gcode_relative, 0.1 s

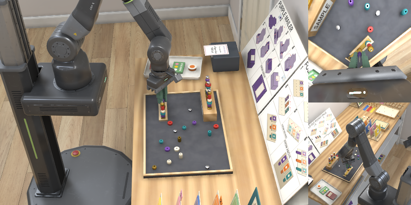R 423 -98 69, 0 0 -100, -57 -82 0, 12. Camera 597 -1517 1244, -11 76 -64, 99 9 -6

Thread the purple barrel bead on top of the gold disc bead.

G91 G1 X0.1 Y-0.1 Z-1.2 A0.0 B0.0 C0.0 S0.4
